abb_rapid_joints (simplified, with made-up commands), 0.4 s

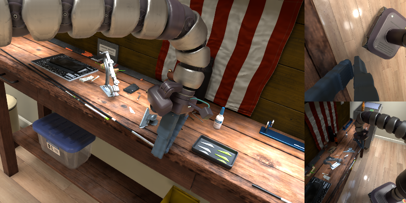R joints 48 27 11 4 -8 33 -108, 279 -562 898, -17 22 -96, -60 75 28, 5. Torso joints 256. Camera -230 -348 1377, 83 -27 -50, -22 -96 16
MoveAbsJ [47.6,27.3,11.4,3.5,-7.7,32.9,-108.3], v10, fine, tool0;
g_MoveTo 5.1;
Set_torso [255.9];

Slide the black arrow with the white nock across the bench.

MoveAbsJ [44.7,25.0,13.7,6.8,-10.7,29.3,-107.3], v40, fine, tool0;
g_MoveTo 20.1;
